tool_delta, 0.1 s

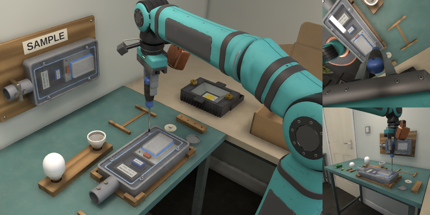R -5 536 913, 0 100 0, -44 1 90, 31. Camera 751, 3 55 83, 100 -5 0

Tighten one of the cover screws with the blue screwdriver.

R500499500499500425491
